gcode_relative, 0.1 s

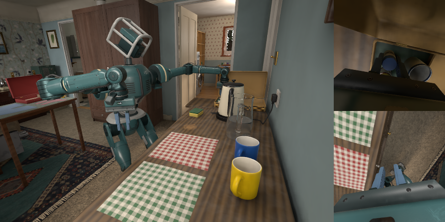R 462 -290 132, 1 0 -100, -57 -82 -1, 25. L 312 685 51, -6 11 -99, 91 42 -1, 33. Base. Camera 1073 -568 413, -73 61 -32, 65 76 -4

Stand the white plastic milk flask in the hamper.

T2 G91 G1 X0.0 Y0.0 Z0.0 A0.0 B0.0 C0.0 S29.6
